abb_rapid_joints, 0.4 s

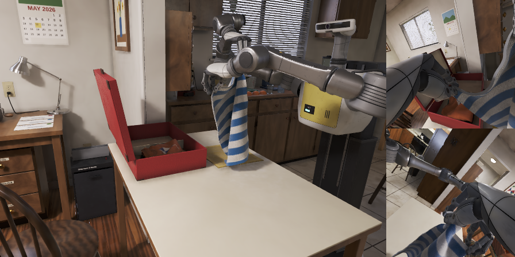R joints 87 62 -38 109 130 -66 -16, 521 -50 470, -1 33 -94, -5 94 33, 0, tips 18 45 135, 27 55 136, 2 52 136, -11 49 131. L joints 84 53 -56 100 105 -41 17, 674 -17 374, -8 -54 -84, -59 71 -39, 0, tips 17 -43 135, 27 -55 136, 4 -54 135, -11 -52 132. Torso joints 651. Base. Camera 1116 864 522, -36 -88 -30, -93 37 3
T_ROB_R: MoveAbsJ [87.3,61.8,-38.2,109.2,130.0,-66.4,-16.3], vmax, fine, tool0;
T_ROB_R: g_MoveTo 0.0;
T_ROB_R: Set_thumb [17.5,45.2,135.3];
T_ROB_R: Set_index [27.0,55.4,136.1];
T_ROB_R: Set_middle [2.1,52.4,136.1];
T_ROB_R: Set_ring [-11.3,49.0,130.7];
T_ROB_L: MoveAbsJ [83.7,52.8,-56.4,100.4,105.0,-40.6,16.8], vmax, fine, tool0;
T_ROB_L: g_MoveTo 0.0;
T_ROB_L: Set_thumb [17.3,-43.2,134.8];
T_ROB_L: Set_index [26.9,-55.2,136.0];
T_ROB_L: Set_middle [4.3,-53.6,135.4];
T_ROB_L: Set_ring [-11.1,-51.5,131.5];
Set_torso [650.8];
Set_base [0.0,0.0,0.0];

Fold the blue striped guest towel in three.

T_ROB_R: MoveAbsJ [89.0,60.5,-40.4,110.5,129.1,-65.3,-14.9], vmax, fine, tool0;
T_ROB_R: Set_thumb [21.5,79.8,118.4];
T_ROB_R: Set_index [20.7,36.2,126.6];
T_ROB_R: Set_middle [5.0,41.7,130.5];
T_ROB_R: Set_ring [-11.1,51.1,131.5];
T_ROB_L: MoveAbsJ [85.8,52.0,-53.1,96.6,107.2,-47.1,2.4], vmax, fine, tool0;
T_ROB_L: Set_thumb [21.1,-75.3,119.0];
T_ROB_L: Set_index [20.0,-34.5,125.9];
T_ROB_L: Set_middle [5.5,-44.3,129.5];
T_ROB_L: Set_ring [-11.1,-52.1,131.6];
Set_torso [652.3];
Set_base [0.2,0.0,0.0];
